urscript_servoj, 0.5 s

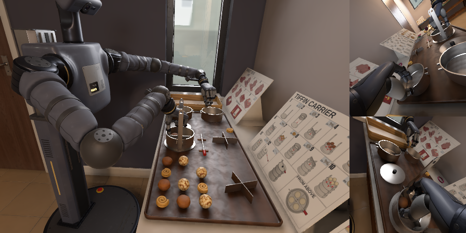R joints 65 28 -76 113 55 -63 33, 450 50 64, -6 9 -99, 61 80 4, 30, tips 15 16 125, 15 77 125, 6 43 74, -10 41 65, -22 40 58. L joints 71 64 -79 57 147 -67 -88, 591 413 80, 17 -33 -93, -43 82 -38, 20, tips 15 -29 125, 24 -64 125, 6 -65 125, -10 -40 66, -21 -39 60. Torso joints 628. Base. Camera 574 -708 454, -15 91 -39, 98 18 3
servoj([1.1362, 0.4804, -1.3288, 1.9764, 0.9682, -1.1048, 0.5712]) # right
rq_move(176) # right
set_thumb([0.015, 0.016, 0.125]) # right
set_index([0.015, 0.077, 0.125]) # right
set_middle([0.006, 0.043, 0.074]) # right
set_ring([-0.010, 0.041, 0.065]) # right
set_little([-0.022, 0.040, 0.058]) # right
servoj([1.2310, 1.1144, -1.3820, 0.9978, 2.5694, -1.1722, -1.5410]) # left
rq_move(202) # left
set_thumb([0.015, -0.029, 0.125]) # left
set_index([0.024, -0.064, 0.125]) # left
set_middle([0.006, -0.065, 0.125]) # left
set_ring([-0.010, -0.040, 0.066]) # left
set_little([-0.021, -0.039, 0.060]) # left
set_torso([0.628])
set_base([0.000, 0.000, 0.0000])

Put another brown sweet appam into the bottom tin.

servoj([1.2120, 0.4706, -1.2737, 1.9996, 1.0557, -1.1798, 0.5852]) # right
set_ring([-0.010, 0.040, 0.066]) # right
set_little([-0.021, 0.039, 0.059]) # right
set_index([0.024, -0.065, 0.125]) # left
set_ring([-0.010, -0.041, 0.065]) # left
set_base([0.000, 0.000, -0.0005])
